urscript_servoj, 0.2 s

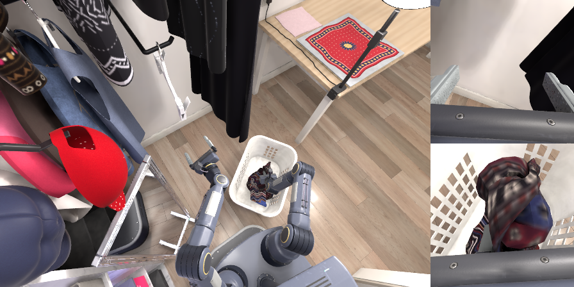R joints 49 82 3 89 -2 -48 149, 457 -460 296, 60 -38 -71, -45 -89 9, 6. L joints -33 35 6 93 61 -45 138, 628 -41 920, 98 -8 -21, 2 -91 42, 110. Torso joints 247. Camera 204 122 1881, 37 -23 -90, -54 -84 -1
servoj([0.8579, 1.4331, 0.0498, 1.5479, -0.0384, -0.8430, 2.6072]) # right
rq_move(240) # right
servoj([-0.5824, 0.6188, 0.1061, 1.6242, 1.0727, -0.7775, 2.4067]) # left
rq_move(1) # left
set_torso([0.247])

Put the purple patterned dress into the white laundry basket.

servoj([0.8588, 1.4330, 0.0497, 1.5489, -0.0390, -0.8423, 2.6074]) # right
rq_move(148) # right
servoj([-0.5822, 0.6192, 0.1061, 1.6245, 1.0719, -0.7778, 2.4080]) # left
rq_move(0) # left
